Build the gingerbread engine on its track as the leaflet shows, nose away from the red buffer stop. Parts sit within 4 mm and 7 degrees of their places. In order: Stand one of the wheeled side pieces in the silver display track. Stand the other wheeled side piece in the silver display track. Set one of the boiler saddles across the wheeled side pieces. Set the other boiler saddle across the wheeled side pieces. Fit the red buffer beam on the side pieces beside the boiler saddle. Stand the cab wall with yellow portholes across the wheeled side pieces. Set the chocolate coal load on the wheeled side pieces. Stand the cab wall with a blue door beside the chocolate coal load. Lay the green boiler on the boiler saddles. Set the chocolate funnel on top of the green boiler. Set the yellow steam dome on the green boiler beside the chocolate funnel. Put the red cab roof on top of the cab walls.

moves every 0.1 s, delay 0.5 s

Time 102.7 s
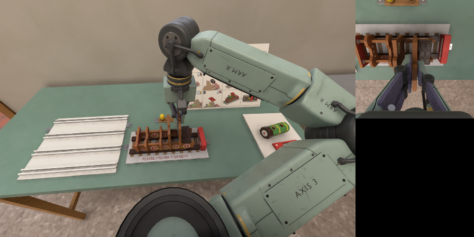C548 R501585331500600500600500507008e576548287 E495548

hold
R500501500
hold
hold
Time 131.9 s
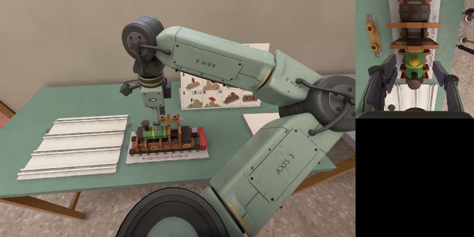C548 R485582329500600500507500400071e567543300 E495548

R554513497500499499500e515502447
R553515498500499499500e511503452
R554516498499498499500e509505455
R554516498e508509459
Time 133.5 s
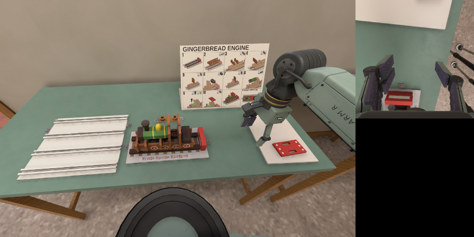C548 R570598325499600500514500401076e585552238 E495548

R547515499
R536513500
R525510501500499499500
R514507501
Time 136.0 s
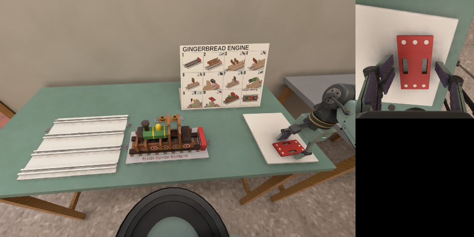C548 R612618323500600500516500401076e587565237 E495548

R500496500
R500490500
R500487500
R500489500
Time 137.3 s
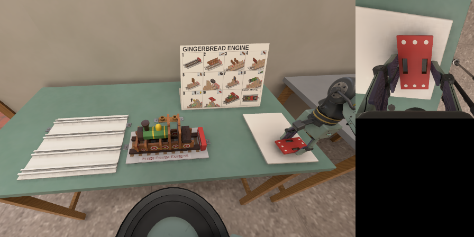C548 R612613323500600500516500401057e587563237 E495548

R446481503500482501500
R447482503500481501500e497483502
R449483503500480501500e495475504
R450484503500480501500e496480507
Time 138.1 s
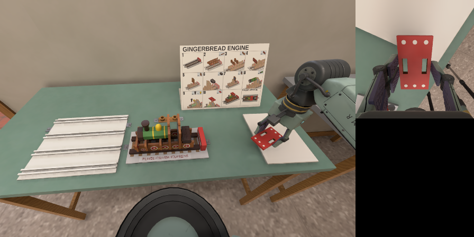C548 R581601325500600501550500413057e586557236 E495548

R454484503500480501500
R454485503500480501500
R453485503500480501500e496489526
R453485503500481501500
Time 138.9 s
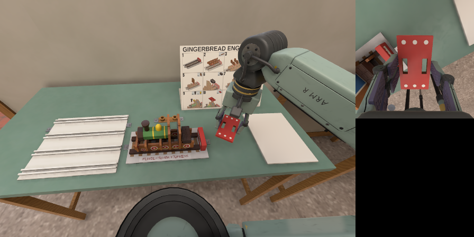C548 R542589327500600500589500454057e584547248 E495548

R446493503500482501500e484493546
R454499503500486501500
R465503503500490501500
R479504501500494501500
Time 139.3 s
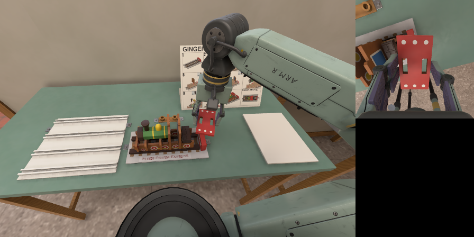C548 R522582328500600500598499481057e581541262 E495548

R489503501
hold
R499500500
R500500500
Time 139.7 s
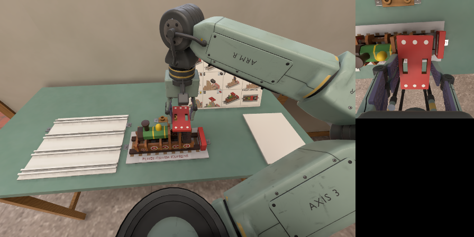C548 R501580330500600500600500504057e575538279 E495548

hold
hold
R500504500501499500500
R500508501501499499500
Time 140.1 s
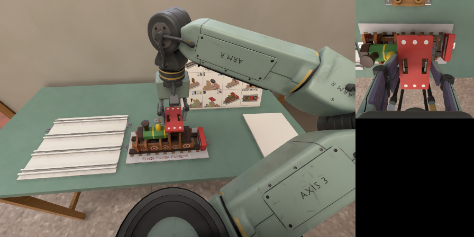C548 R497581330500600499600500507057e573537284 E495548

R500510501
R499509500
R500507500
R500504500
R500502500
R500501500
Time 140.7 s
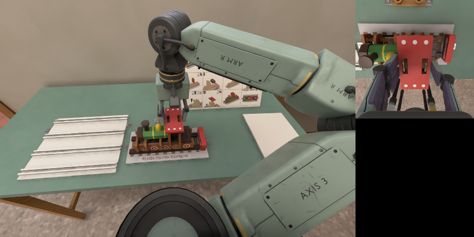C548 R497582330500600500600500508057e573538285 E495548

hold
hold
R500500500500500500514
hold
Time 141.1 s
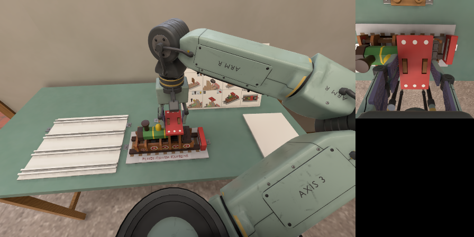C548 R496585330500600500600500508057e573539285 E495548

hold
hold
hold
hold
R500499500
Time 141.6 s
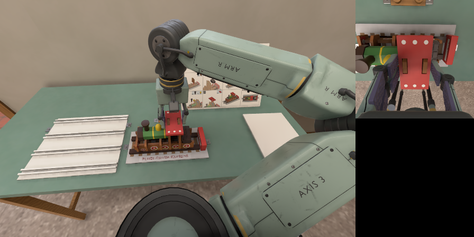C548 R496586330500600500600500508058e573539285 E495548

R500492500
R500484499e498491496
R501474495e497487493
R501467489
R501468480
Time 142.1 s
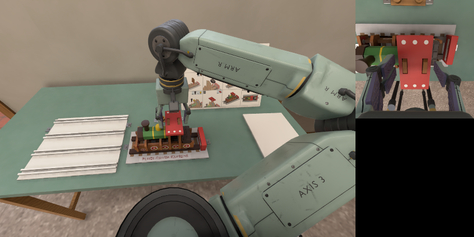C548 R496586330500600500600500508071e573539285 E495548

R502475474e503498489
R502483476e504502492
R501489483
R501494491
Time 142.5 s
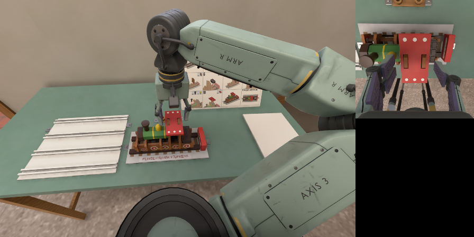C548 R497580329500600501600500508071e573536284 E495548

R501497494
hold
hold
hold
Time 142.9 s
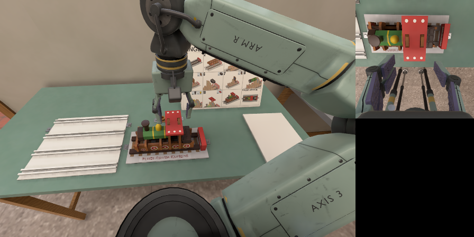C548 R497569320500600501600500508071e573534280 E495548

hold
hold
hold
hold
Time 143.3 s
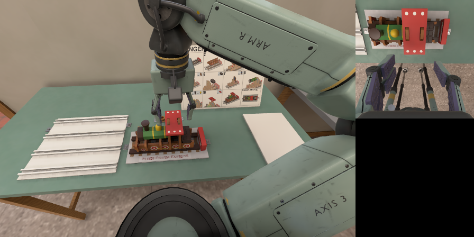C548 R498567318500600501600500508071e574534278 E495548

hold
hold
hold
hold
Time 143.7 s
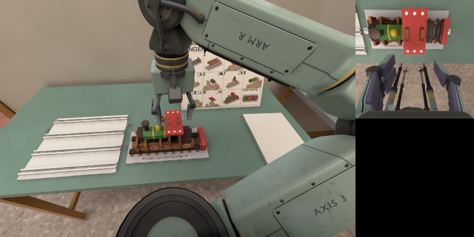C548 R498567318500600500600500508071e574534278 E495548

hold
hold
hold
hold
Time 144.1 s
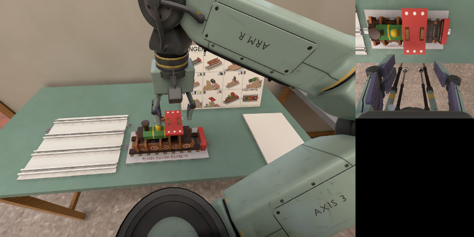C548 R498567318500600500600500508071e574534278 E495548

done
